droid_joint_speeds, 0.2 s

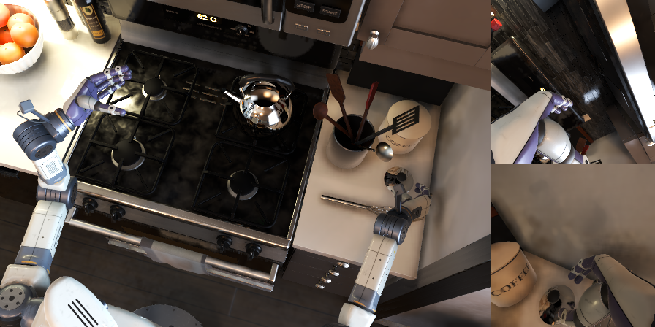R joints 70 69 -61 63 54 -44 90, 687 -664 78, 69 20 -70, 29 -96 0, 50, tips 15 14 124, 24 79 125, 7 79 125, -10 40 66, -21 39 59. L joints 70 13 -6 110 44 -82 104, 580 98 459, 32 -94 8, -95 -31 8, 96, tips 15 12 123, 21 -106 124, 4 -106 125, -13 -107 122, -28 -104 102. Torso joints 630. Base. Camera 107 -323 1414, 37 10 -93, 27 -96 1

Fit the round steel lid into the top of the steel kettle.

[0.01, -0.29, 0.02, -0.49, 0.33, 0.25, -0.60, 0.48, 0.000, 0.000, 0.000, 0.000, 0.000, 0.000, 0.000, 0.000, 0.000, 0.000, 0.000, 0.000, 0.000, 0.000, 0.000, 0.00, 0.00, 0.00, 0.00, 0.00, 0.00, 0.00, 0.00, 0.000, 0.000, 0.000, 0.000, 0.000, 0.000, 0.000, 0.000, 0.000, 0.000, 0.000, 0.000, 0.000, 0.000, 0.000, 0.000, 0.000, 0.000, 0.00]
